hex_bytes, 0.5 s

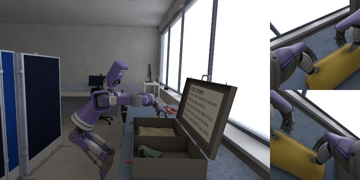R 273 483 1657, 2 100 3, 100 -2 3, 26, tips 15 26 124, 21 67 125, 4 68 125, -13 68 122. L 273 484 1795, 2 96 -27, -99 5 11, 26, tips 15 -26 125, 21 -67 126, 4 -67 125, -13 -68 122. Base. Camera 543, 0 12 99, 100 -3 0

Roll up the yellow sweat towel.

80E80372869580D7F3A5A7FF7DF7FF8018398007FF83980080082E8018398017329597D8862ABA7FC8258008017DA8007FF7E68008007E0800800800800
